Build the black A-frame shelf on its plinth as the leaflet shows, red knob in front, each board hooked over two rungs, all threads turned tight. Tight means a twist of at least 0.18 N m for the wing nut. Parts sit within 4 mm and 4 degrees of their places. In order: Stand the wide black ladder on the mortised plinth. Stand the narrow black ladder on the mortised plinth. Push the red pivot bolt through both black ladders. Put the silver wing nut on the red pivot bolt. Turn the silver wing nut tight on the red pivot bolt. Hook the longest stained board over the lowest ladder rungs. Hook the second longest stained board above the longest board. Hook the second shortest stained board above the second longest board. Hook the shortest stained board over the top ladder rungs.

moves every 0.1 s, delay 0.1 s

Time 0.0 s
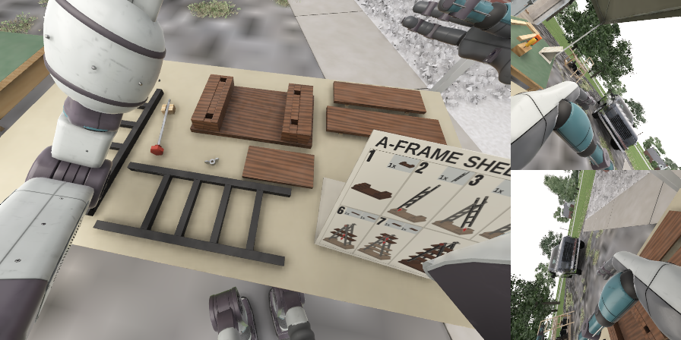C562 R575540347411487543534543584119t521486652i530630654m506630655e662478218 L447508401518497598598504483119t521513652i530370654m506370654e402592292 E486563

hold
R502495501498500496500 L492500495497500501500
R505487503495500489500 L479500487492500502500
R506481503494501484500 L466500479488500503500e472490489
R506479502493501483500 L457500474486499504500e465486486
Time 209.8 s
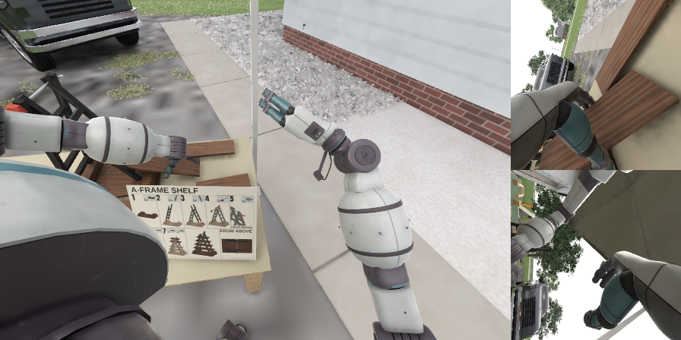C550 R514573369454503589433433468064t521516653i534600654m509600654e581641236 L393671403445583491517500402119t522514652i530371653m506370655e356557323 E534550

L524510505500500498500e509518507
L529512506
L531512506501501498500
L531513505501501498500
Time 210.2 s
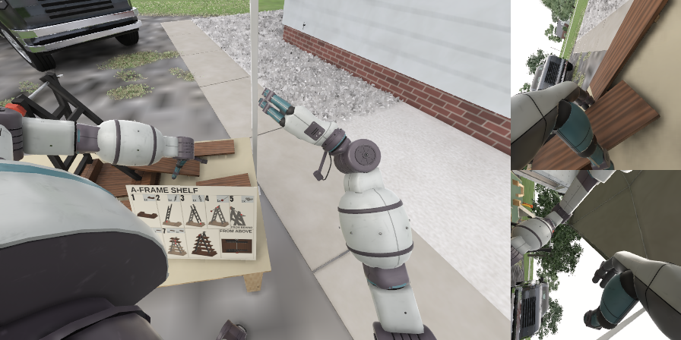C550 R514573368454503589433433468064t521516653i534600654m509600654e581641236 L404676405447584491517500402119t522514652i530371653m506370655e360566326 E534550

L529512505500500498500
L528512505500500498500
L524510505
L519508503
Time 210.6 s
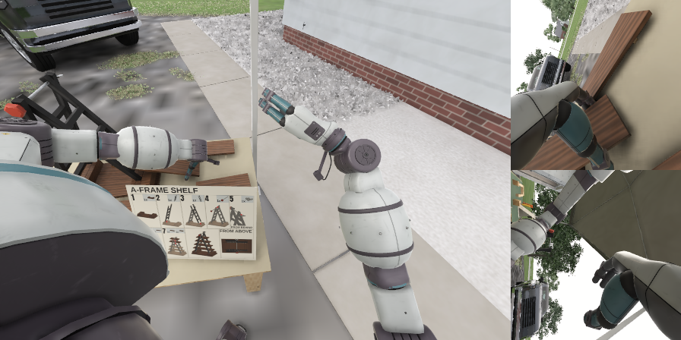C550 R514572368454503589433433468064t521516653i534600654m509600654e582641236 L416681407450586491517500401119t522514652i530371653m506370655e366576329 E534550

L511505501
hold
hold
L499500500500500499500
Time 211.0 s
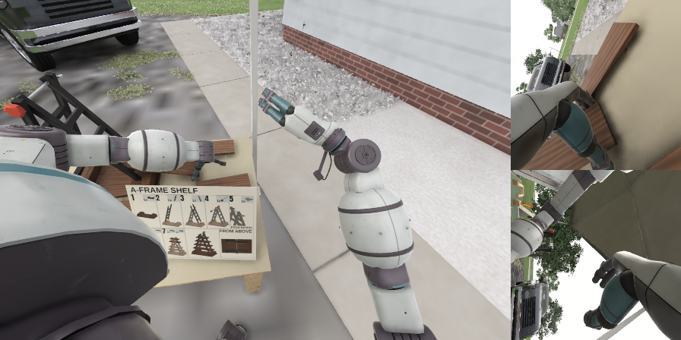C550 R514572368454503589433433468064t521516653i534600654m509600654e581641236 L420682408450586491517500401119t522514652i530371653m506370655e368579329 E534550

hold
hold
Lt500498500i500506501m500502500
Lt500495501i500509501m500505500
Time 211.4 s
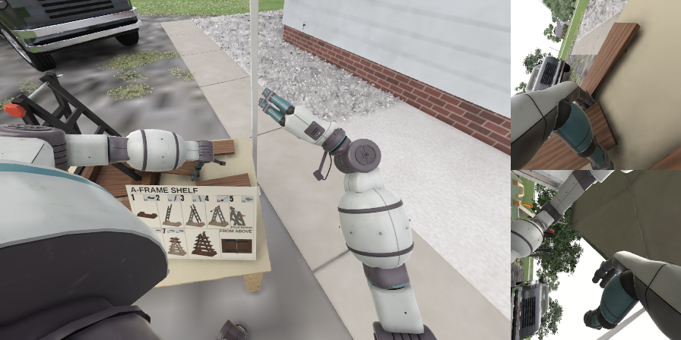C550 R514572368454503589433433468064t521516653i534600654m509600654e581641236 L420682408451586491517500401119t522514652i530371653m506370655e368578329 E534550

Lt500493501i500508501
Lt500491501i500501500m500505500
Lm500505500
Lt499499500m500505500
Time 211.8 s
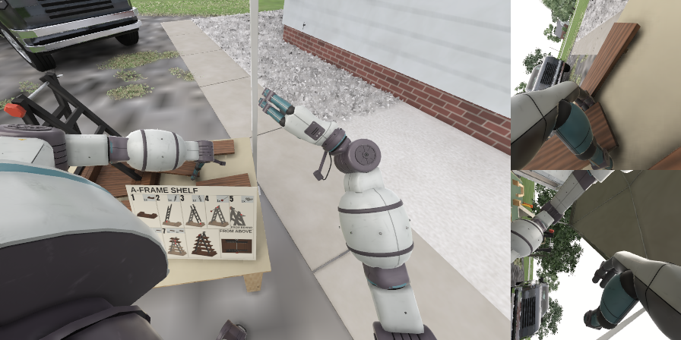C550 R514572368454503589433433468064t521516653i534600654m509600654e581641236 L420682408451586491517500401108t522505653i530378654m506376654e368578329 E534550

Lm500505500
Lt499493501i500506501m500501500
Lt501481502i500512502m500503500
Lt501471501i500517502m500507500
Lt501471501i499519502m500509500
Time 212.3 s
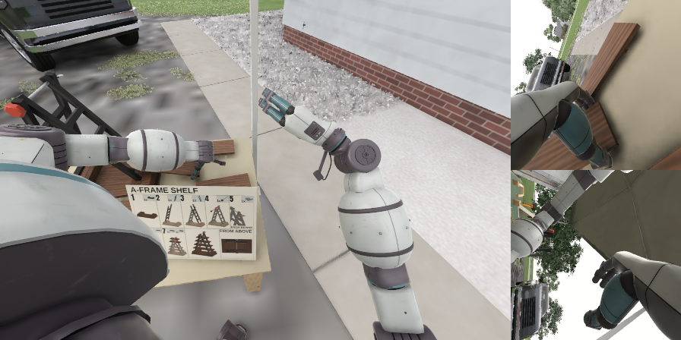C550 R514572368454503589433433468064t521516653i534600654m509600654e581641236 L420682408451586491517500401103t522502654i530379654m506378654e368578329 E534550

Li499520502m500510500
hold
Li500520502
hold
L500498500
L498491499501500497500
L496481499502500493500
L491471499502500489500
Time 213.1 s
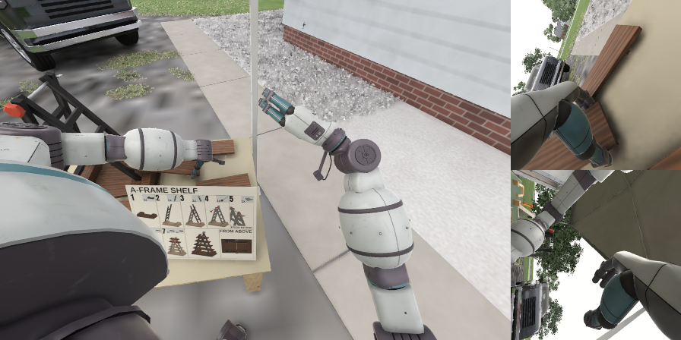C550 R514572368454503589433433468064t521516653i534600654m509600654e581641236 L419679408455589493517500401102t522501654i530379654m506379654e365574328 E534550

L488465499502500486500
L480464498502500486500
L474468495502500487500
L468473494502500489500
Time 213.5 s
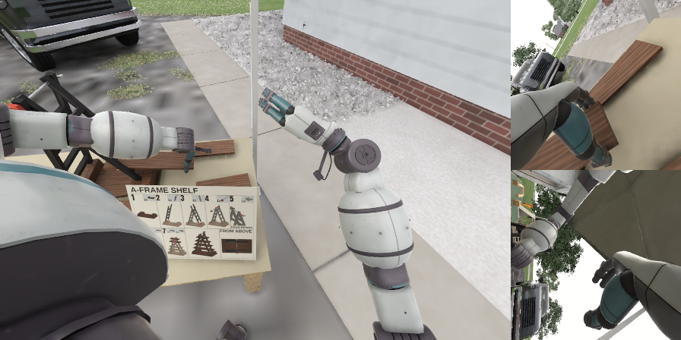C550 R514572368454503589433433468064t521516653i534600654m509600654e581641236 L413665407472596496516500401102t522501654i530379654m506379654e355551323 E534550

L465479494501499492500
L465486494501499495500
L468492494501500497500
L475496495500500498500
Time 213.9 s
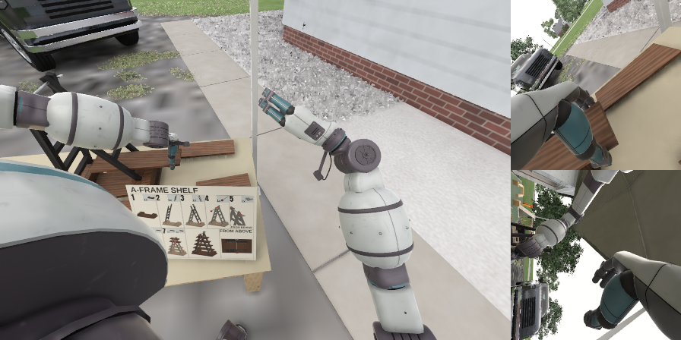C550 R514572368454503589433433468064t521516653i534600654m509600654e581641236 L399659404480598497516501401102t522501654i530379654m506379654e351531318 E534550

L481497497
L486497498e496491493
L489498498e498494496
L494498499e499495498
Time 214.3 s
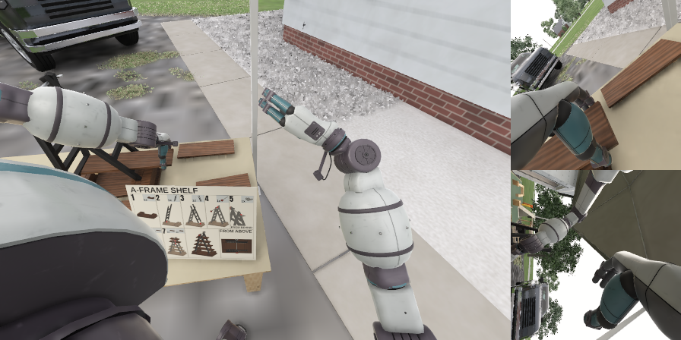C550 R514573368454503589433433468064t521516653i534600654m509600654e581641236 L393658403481598497516501401102t522501654i530379654m506379654e350526316 E534550

hold
L500500500
hold
L499500500500500500500
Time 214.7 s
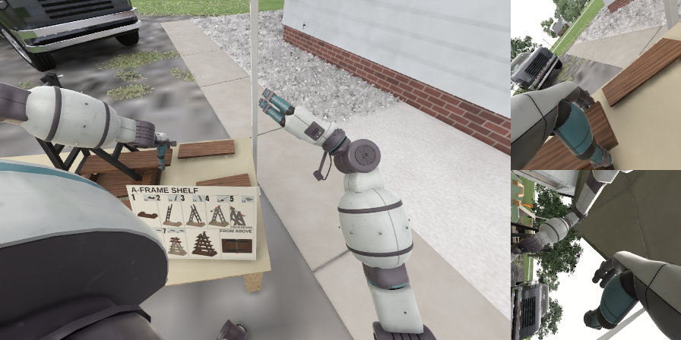C550 R514573369454503589433433468064t521516653i534600654m509600654e581641236 L392658403481598497517500401102t522501654i530379654m506379654e350526316 E534550

L492500499
L485500497
L481499497500500501500
L480499496
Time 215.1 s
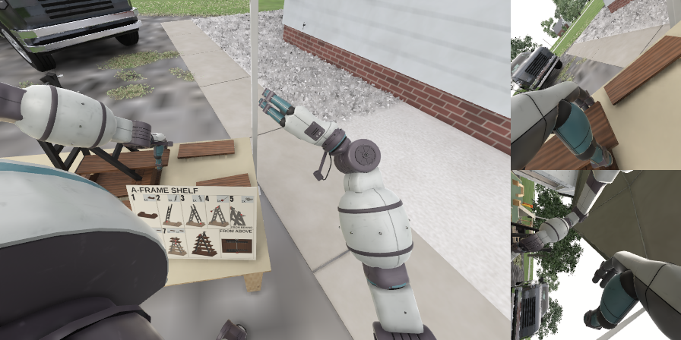C550 R514573369454503589433433468064t521516653i534600654m509600654e581641236 L387658403481598497516500401102t522501654i530379654m506379654e349523315 E534550

L480500496500500501500
L481500497500500501500
L481500497
L480500497500500501500
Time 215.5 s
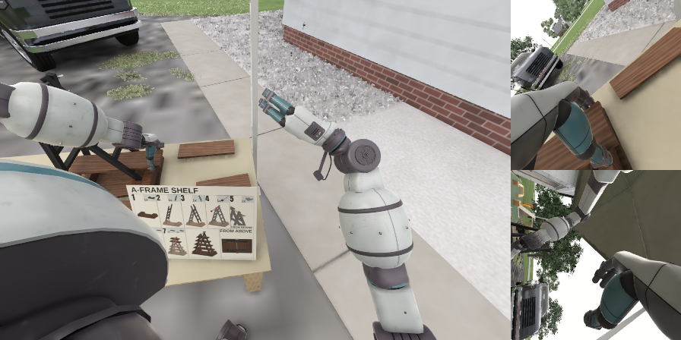C550 R514573369454503589433433468064t521516653i534600654m509600654e581641236 L379658401480598497516500401102t522501654i530379654m506379654e349519314 E534550

L480499497
L481500497
L481500496
L482499497501500499500
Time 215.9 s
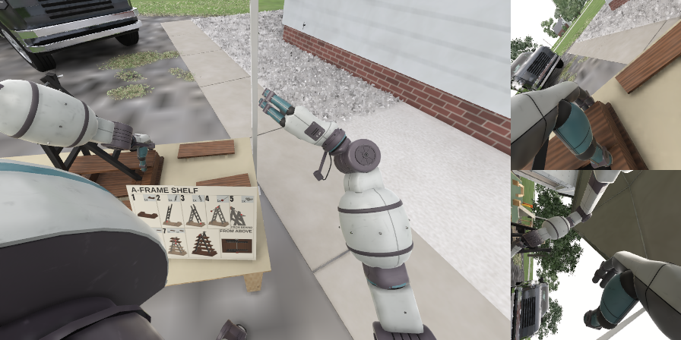C550 R514573369454503589433433468064t521516653i534600654m509600654e581641236 L371657400479598497516500401102t522501654i530379654m506379654e349515312 E534550

L485498498501500497500
L489498498501500495500
L494498499
L498499500
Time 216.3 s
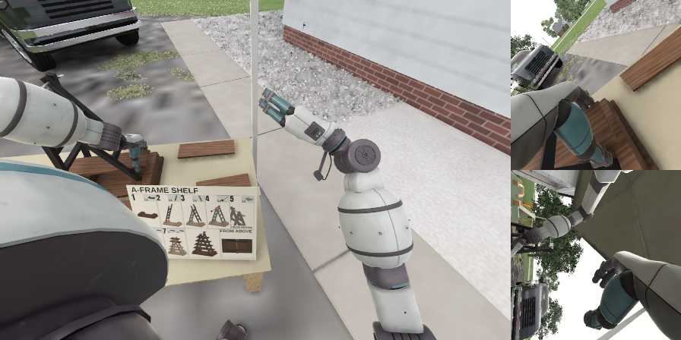C550 R514573369454503589433433468064t521516653i534600654m509600654e581641236 L367657399485599498516500401102t522501654i530379654m506379654e349512310 E534550

L500499500
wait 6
L501499500t501486501i500510501m500505500
Lt501500500i500501500m500501500
L502499501t500501500i500499500m500499500
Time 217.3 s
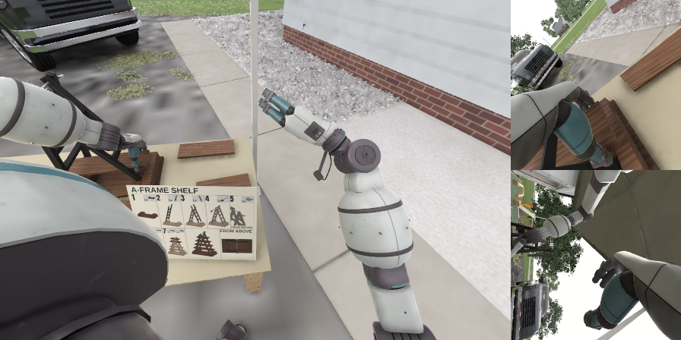C550 R514573369454503589433433468064t521516653i534600654m509600654e581641236 L367656399485599498516500401103t522502653i530379654m506379654e349512310 E534550

L503498501
L509495501t500499500i500499500m500499500
L516490503t500500501i500499500m500498500
L524486505t500504500i500495500m500495500
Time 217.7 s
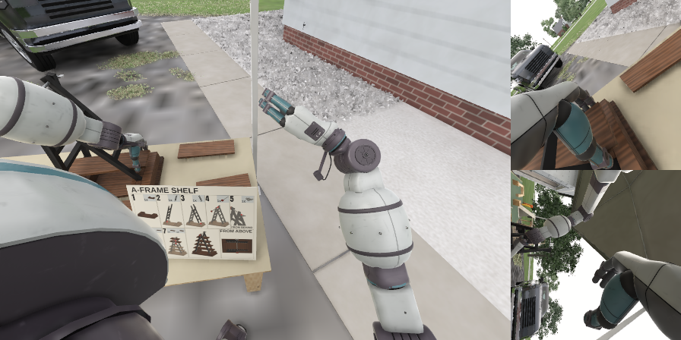C550 R514573369454503589433433468064t521516653i534600654m509600654e581641236 L370655399485599498516501401107t522504653i530377654m506377654e349511310 E534550

L529483505t500508499i500493499m500492500
L530483505500500499500t500508498m500494500
L527485505
L516491503500500500500
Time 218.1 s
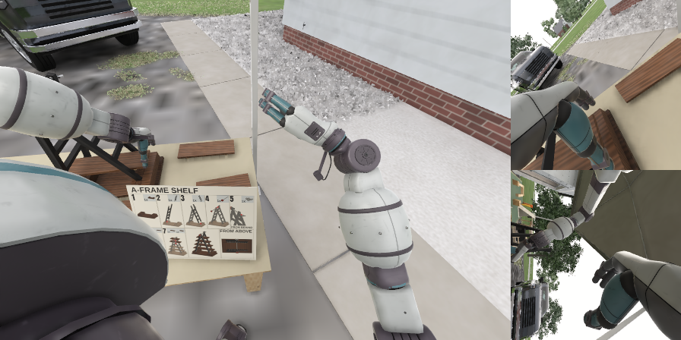C550 R514573369454503589433433468064t521516653i534600654m509600654e581641236 L381648401485599498516501401119t522512652i530370653m506370654e350510311 E534550

hold
L500500500
hold
hold
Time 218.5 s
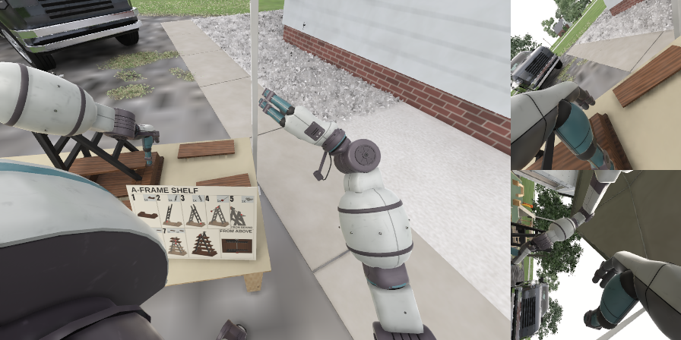C550 R514573369454503589433433468064t521516653i534600654m509600654e581641236 L384646402485599498516501401119t522514652i530370653m506369654e350510311 E534550

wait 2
L512503509
L524506518500501499500
L534509524
L538509528500501500500
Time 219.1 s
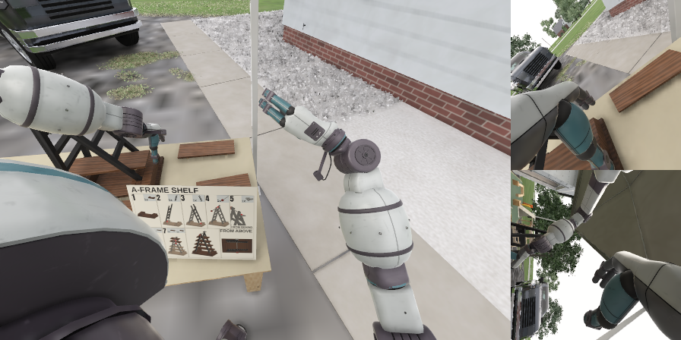C550 R514573369454503589433433468064t521516653i534600654m509600654e581641236 L392648408486599498516500401119t522514652i530370653m506369654e350519315 E534550

L542509529500501500500
L542509530501502500500
L543509530501502499500
L542509530
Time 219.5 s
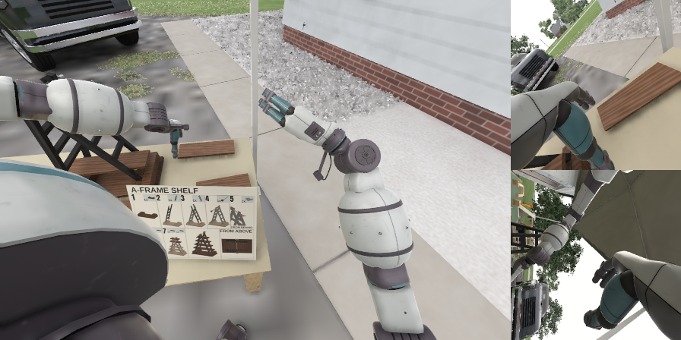C550 R514573369455503589433433468064t521516653i534600654m509600654e581641236 L410652421486599498514500401119t522514652i530370653m506369654e353541321 E534550

L542509530501501500500
L543510530501502500500
L543510529
L541509529501501500500e530545518
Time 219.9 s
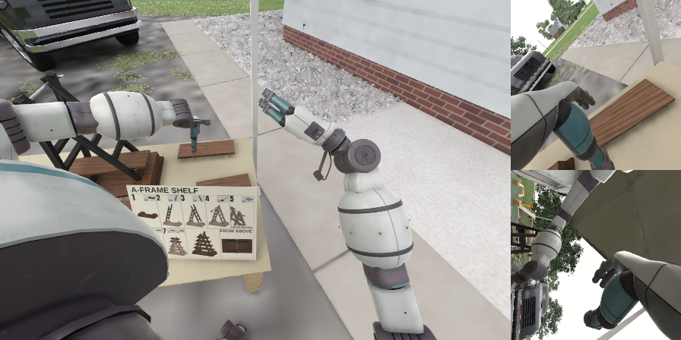C550 R514573369455503589433433468064t521516653i534600654m509600654e581641236 L428656433487599498512499401119t522514652i530370653m506369654e362566328 E534550

L538508527502501499500
L533507524
L527506518501501500500
L520504514501501500500
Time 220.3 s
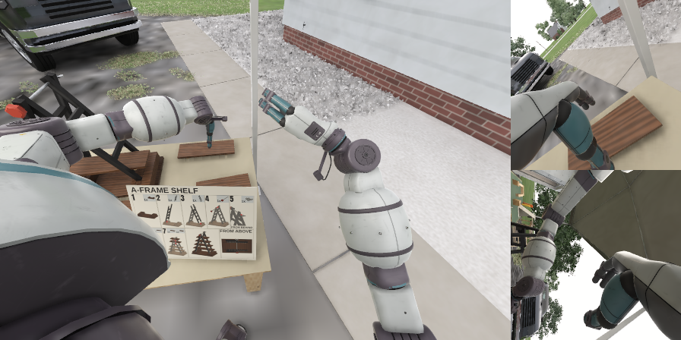C550 R514573369455503589433433468064t521516653i534600654m509600654e581641236 L443659443488599498511499401119t522514652i530370653m506369654e374580335 E534550

L511502508
hold
hold
hold
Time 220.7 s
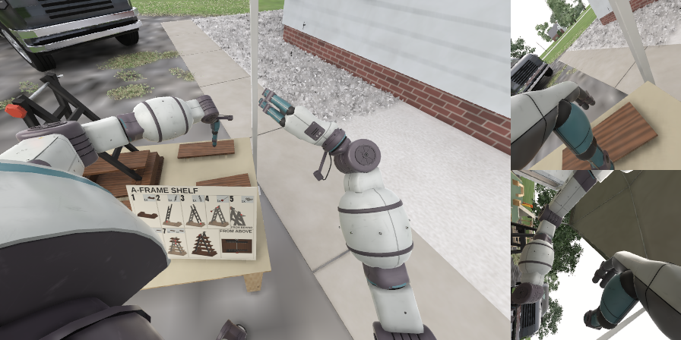C550 R514573369454503589433433468064t521516653i534600654m509600654e581641236 L446660445488599499511500401119t522514652i530370653m506369654e377582336 E534550

hold
hold
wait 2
L499514500
L499528500
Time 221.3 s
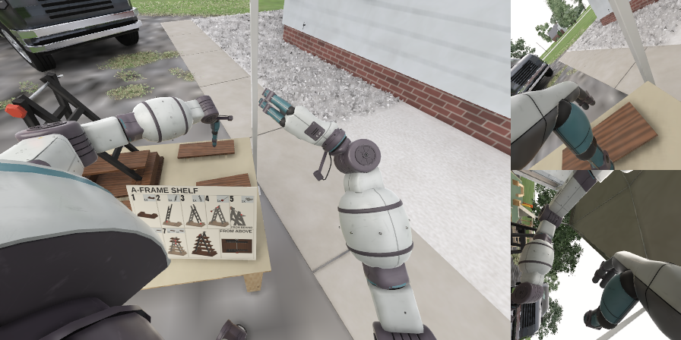C550 R514573369454503589433433468064t521516653i534600654m509600654e581641236 L445660445488599499511501401119t522514652i530370653m506369654e377583336 E534550

L499538499
L498536500
L499531499
L498524499
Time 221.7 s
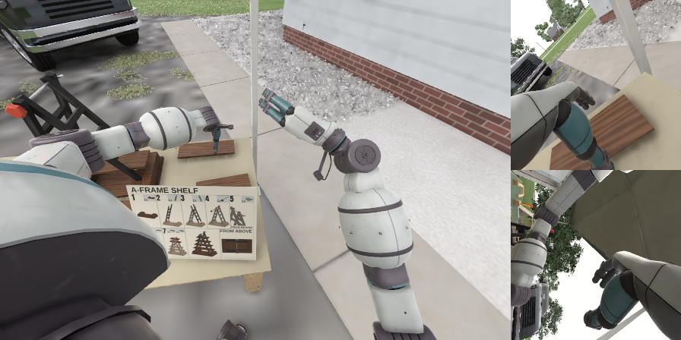C550 R514573368454503589433433468064t521516653i534600654m509600654e581641236 L445675445488599499511500401119t522514652i530370653m506369654e381590335 E534550

L498519499e504506500
L499514500
L499507500
hold
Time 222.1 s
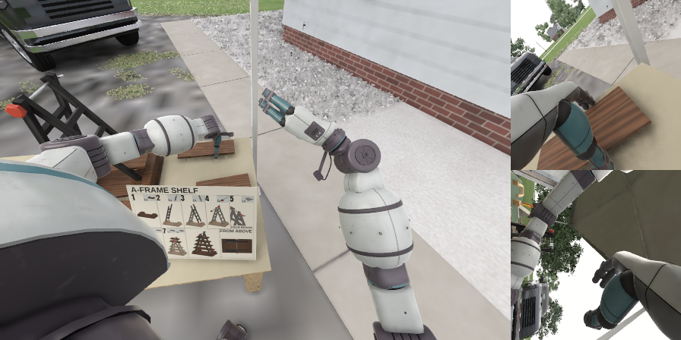C550 R514573368454503589433433468064t521516653i534600654m509600654e581641236 L444682445488599499511500401119t522514652i530370653m506369654e382592335 E534550

L500500500
hold
hold
hold
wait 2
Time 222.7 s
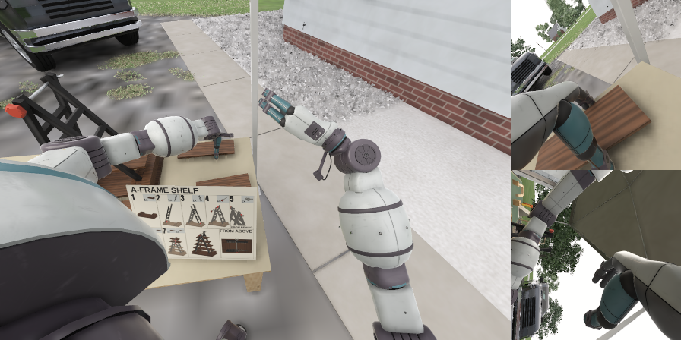C550 R514573368454503589433433468064t521516653i534600654m509600654e581641236 L444683445488599499511500401119t522514652i530370653m506369654e382592335 E534550

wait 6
Lt499498501i500502501m500501500
Lt499490501i500509501m500504500
Lt500490501i500509501m500505500
Li500504500m500505500
Lt500498500i500498500m500506500
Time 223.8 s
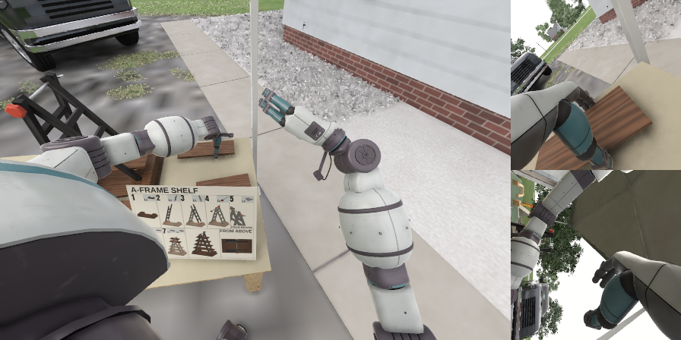C550 R514573368454503589433433468064t521516653i534600654m509600654e581641236 L444683445488599499511500401108t522505653i530378654m506374654e382592335 E534550

Lt500499500m500506500
Lm500506500
Lt500492501i500505501m500502500
Lt500481502i499512502m500504501
Lt501472501i499517502m500508500
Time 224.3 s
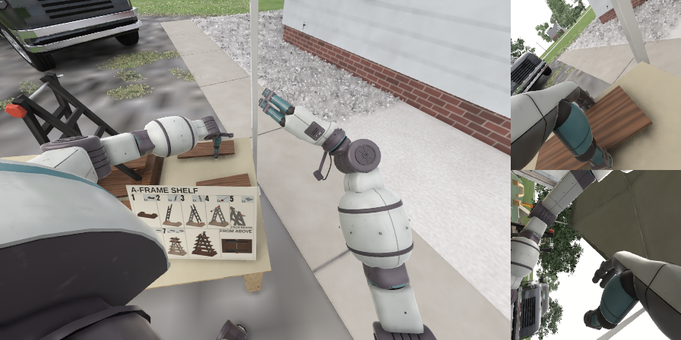C550 R514573368454503589433433468064t521516653i534600654m509600654e581641236 L444683445488599499511500401104t522502653i530378655m506378654e382592335 E534550

Lt501470501i499518503m500510501
Li500518502m500511500
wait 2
L500492500
L500484500
L500475500
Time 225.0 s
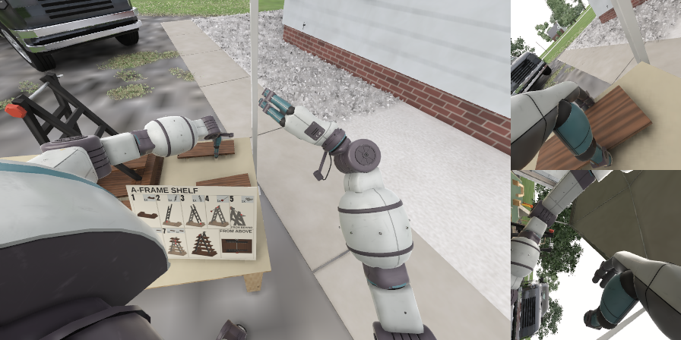C550 R514573368454503589433433468064t521516653i534600654m509600654e581641236 L444681445488599499511500401102t522502653i530379655m506379654e381590335 E534550

L499472499
L500472500
L500477500
L500487500
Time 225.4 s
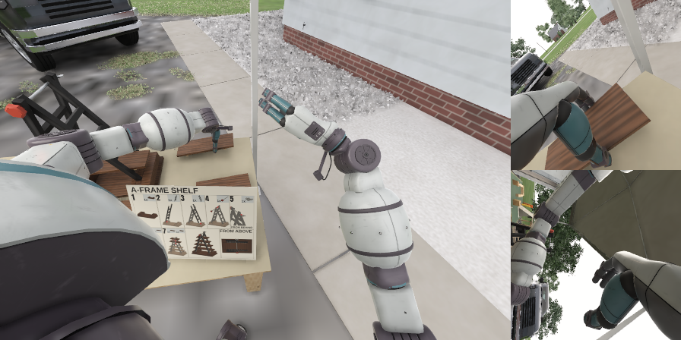C550 R514573368454503589433433468064t521516653i534600654m509600654e581641236 L444670445488599500511501401102t522502653i530379655m506379654e378586335 E534550

hold
hold
hold
L494488494498499503500
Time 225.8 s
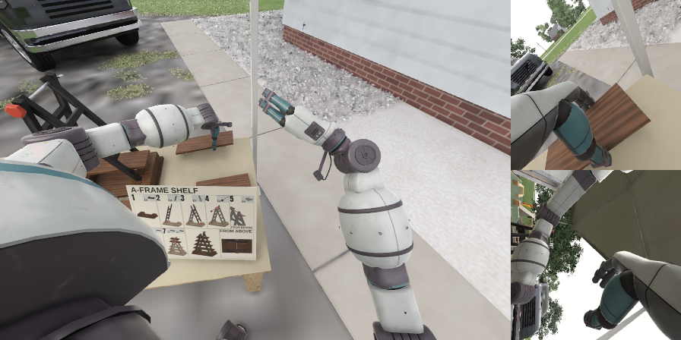C550 R514573368454503589433433468064t521516653i534600654m509600654e581641236 L444668445488599499511501401102t522502653i530379655m506379654e378585335 E534550

L487476487496498505500
L481467481494498505500
L479466476493498506500e481470496
L475466473494498506500e479466495
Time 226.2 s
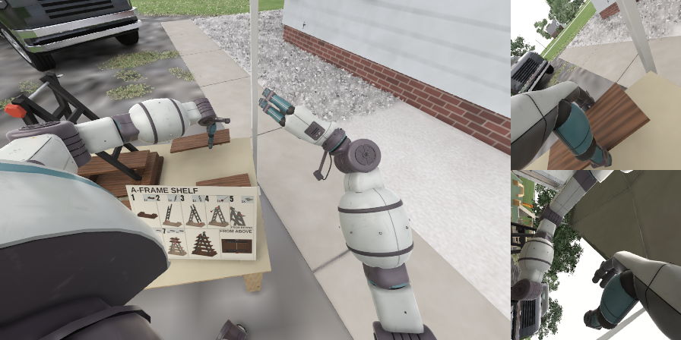C550 R514573368454503589433433468064t521516653i534600654m509600654e581641236 L438658438483598493513495401102t522502653i530379655m506379654e371576334 E534550

L473467471495498506500
L471471468496498506500
L471471468498499506500
L470473466500500504500
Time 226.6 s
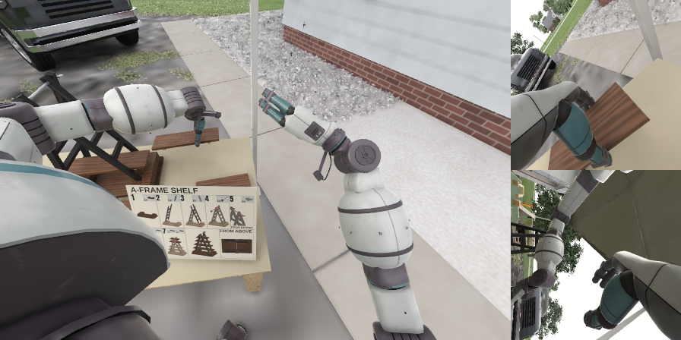C550 R514573368454503589433433468064t521516653i534600654m509600654e581641236 L426645425475596488516492402102t522502653i530379655m506379654e360559328 E534550

L470473466502500503500
L472476468504500501500
L475480471504500500500
L480484476504499499500t500471500
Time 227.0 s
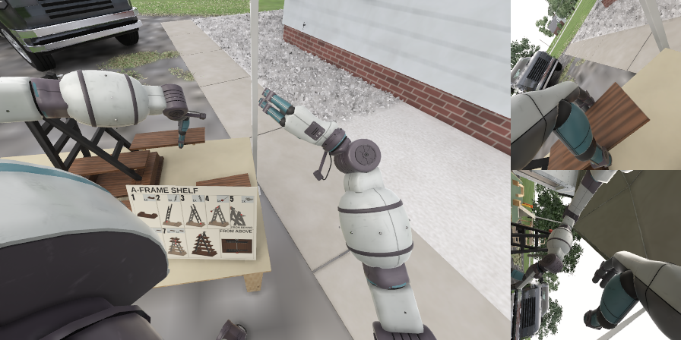C550 R514573368454503589433433468064t521516653i534600654m509600654e581641236 L415635412472596493516498401102t522502653i530379655m506379654e351534319 E534550

L485488482503499499500
L492494490
L497498496
hold
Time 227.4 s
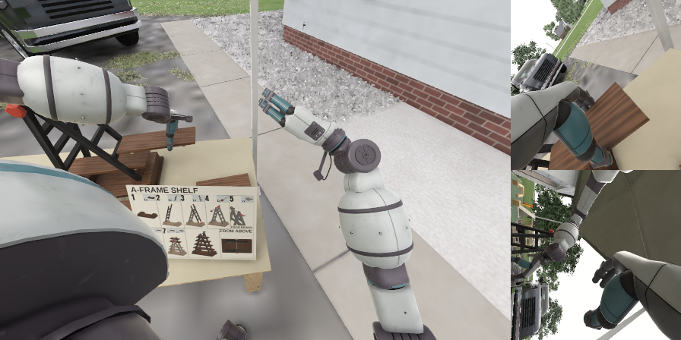C550 R514573368454503589433433468064t521516653i534600654m509600654e581641236 L409631406473596497516502401102t522501653i530379655m506379654e350523315 E534550

hold
L496497500500500502500
L492496500500500503500
L489496499499500503500
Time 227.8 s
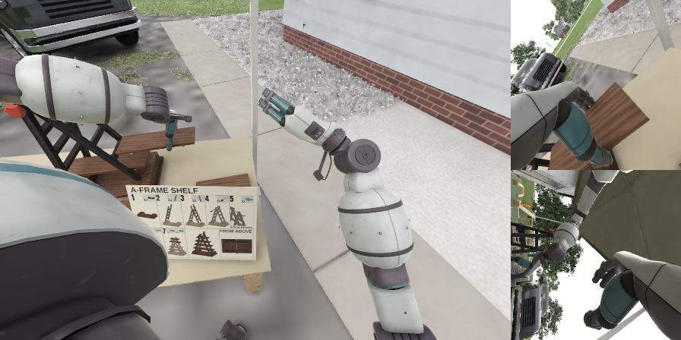C550 R514573368454503589433433468064t521516653i534600654m509600654e581641236 L408630406472596497516502401102t522501653i530379655m506379654e350522315 E534550

L489498498
L489498499500500502500
L489499498
L490499498
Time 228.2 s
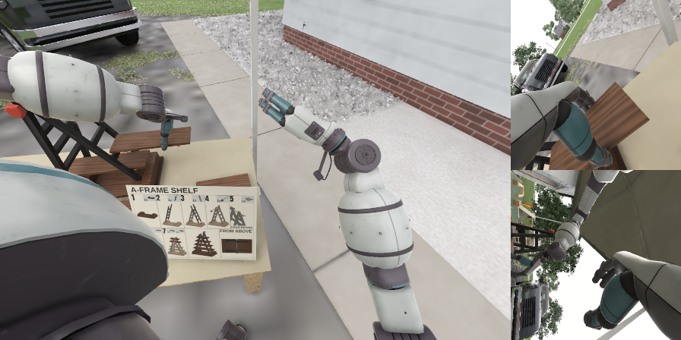C550 R514573368454503589433433468064t521516653i534600654m509600654e581641236 L403630405470595496516501401102t522501653i530379655m506379654e349519313 E534550

L491499498500500500500
hold
hold
hold
